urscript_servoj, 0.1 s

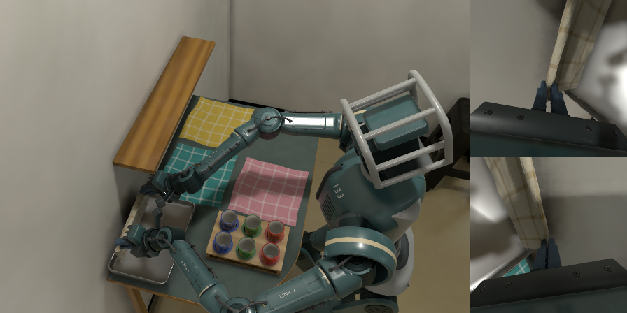R joints 89 -5 -112 50 45 -50 -7, 713 39 886, 82 1 -57, 57 1 82, 2. L joints 76 40 -86 80 33 -47 -26, 705 239 889, 82 1 -57, -57 -1 -82, 9. Torso joints 330. Base. Camera 243 731 2064, 14 -61 -78, -97 -25 2
servoj([1.5503, -0.0907, -1.9520, 0.8797, 0.7823, -0.8803, -0.1168]) # right
rq_move(250) # right
servoj([1.3305, 0.6977, -1.5059, 1.3929, 0.5677, -0.8128, -0.4593]) # left
rq_move(234) # left
set_torso([0.330])
set_base([0.000, 0.000, 0.0000])

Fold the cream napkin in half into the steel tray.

servoj([1.5505, -0.0903, -1.9525, 0.8821, 0.7808, -0.8819, -0.1148]) # right
rq_move(255) # right
servoj([1.3302, 0.6989, -1.5060, 1.3944, 0.5676, -0.8137, -0.4592]) # left
rq_move(244) # left
set_base([0.000, 0.000, -0.0001])
